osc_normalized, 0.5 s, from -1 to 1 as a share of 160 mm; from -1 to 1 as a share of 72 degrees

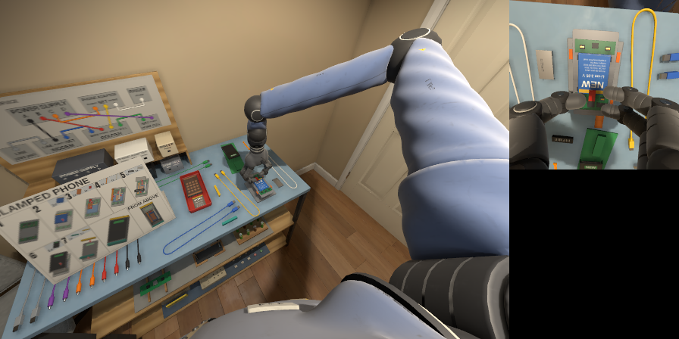R 677 -176 67, 1 -1 -100, -27 96 -1, 24, tips 0 -24 159, 15 23 160, -15 22 160. Base. Head -15 45. Camera 136 -26 695, 68 -17 -71, -25 -97 0

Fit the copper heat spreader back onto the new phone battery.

[0.190, 0.085, 0.071, 0.000, 0.000, 0.000, 0.68, 0.000, 0.000, 0.000, 0.000, 0.000, 0.000, 0.000, 0.000, 0.000, 0.000, 0.000, 0.000, 0.000, 0.000]
